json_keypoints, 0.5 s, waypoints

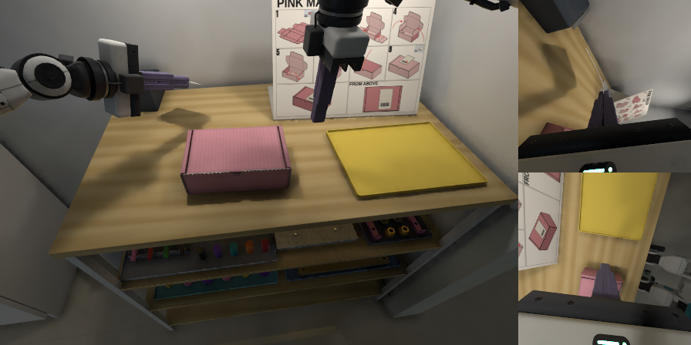R 538 -184 137, 0 0 -100, -100 1 0, 0. L 705 93 140, 64 -66 -40, 35 -22 91, 0. Head -8 48. Camera 148 -11 423, 66 -9 -74, -14 -99 0
{"right": {"points": [538.4, -183.8, 256.7, 548.4, -184.1, 136.7, 528.4, -183.9, 136.7]}, "left": {"points": [627.8, 171.4, 188.6, 708.2, 90.6, 149.6, 701.2, 95.0, 131.3]}, "head": [-0.139, 0.840]}

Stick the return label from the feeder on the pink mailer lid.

{"right": {"points": [538.4, -183.9, 256.7, 548.6, -184.1, 136.7, 528.2, -183.9, 136.7]}, "left": {"points": [553.8, 139.2, 170.4, 578.5, 23.9, 146.1, 576.0, 29.2, 126.9]}, "head": [-0.139, 0.839]}
